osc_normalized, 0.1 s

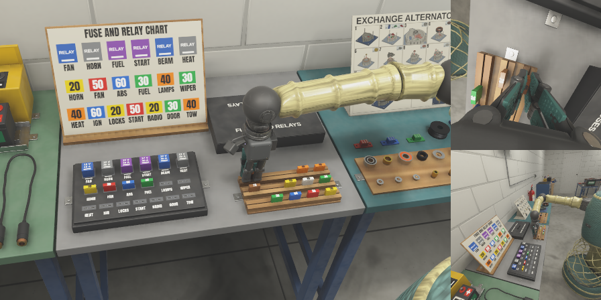R 678 -134 841, 0 0 -100, 90 -43 0, 8. Base. Camera 109 450 1747, 53 -46 -71, -60 -79 6

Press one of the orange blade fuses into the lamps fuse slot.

[0.000, 0.000, 0.000, 0.000, 0.000, 0.000, 1.00, 0.000, 0.000, 0.000]
